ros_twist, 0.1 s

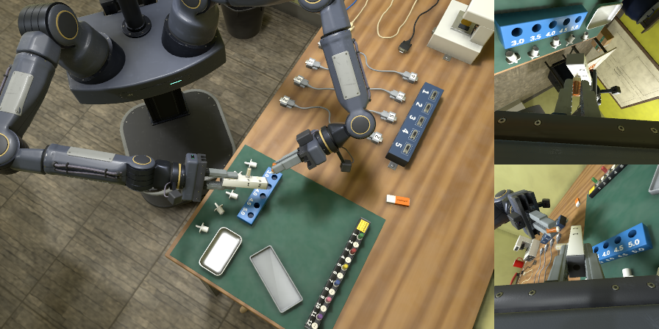R 549 116 124, 30 91 -27, 52 -40 -76, 19. L 559 235 143, 0 -89 -46, 69 -33 64, 10. Camera 935 40 1084, -39 12 -91, 33 95 -2

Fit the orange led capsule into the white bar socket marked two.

right_twist: {linear: {x: -0.001, y: 0.003, z: 0.001}, angular: {x: 0.00, y: 0.00, z: 0.00}}
right_gripper: {position: 0.000}
left_twist: {linear: {x: -0.029, y: -0.066, z: -0.020}, angular: {x: -0.25, y: 0.11, z: -0.03}}
left_gripper: {position: 0.000}
